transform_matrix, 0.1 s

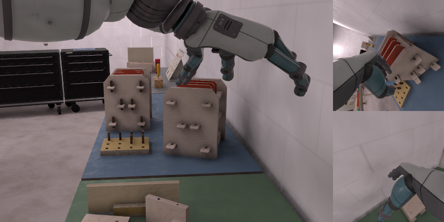R 904 -435 456, 48 51 -72, 73 -69 0, 119, tips 21 -14 152, 34 129 154, 9 130 155. L 833 241 334, -49 12 -87, -34 -94 6, 42, tips 21 -27 153, 34 -89 155, 9 -89 154. Base. Camera 685 -1046 565, 7 96 -26, 100 -7 -1
right matrix: 0.494 0.725 0.479 0.904 0.519 -0.688 0.507 -0.435 0.698 -0.002 -0.716 0.456; gripper: 0.119; thumb: 0.021 -0.014 0.152; index: 0.034 0.129 0.154; middle: 0.009 0.130 0.155
left matrix: 0.805 -0.338 -0.486 0.833 -0.324 -0.939 0.116 0.241 -0.496 0.064 -0.866 0.334; gripper: 0.042; thumb: 0.021 -0.027 0.153; index: 0.034 -0.089 0.155; middle: 0.009 -0.089 0.154
base: 0.000 0.000 0.000

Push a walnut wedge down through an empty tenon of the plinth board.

right matrix: 0.495 0.725 0.479 0.905 0.520 -0.689 0.506 -0.433 0.696 -0.002 -0.718 0.456; index: 0.034 0.130 0.154
left matrix: 0.805 -0.338 -0.487 0.834 -0.325 -0.939 0.115 0.242 -0.496 0.066 -0.866 0.333; thumb: 0.022 -0.026 0.153; index: 0.033 -0.090 0.155; middle: 0.009 -0.090 0.155
base: -0.010 -0.020 0.001
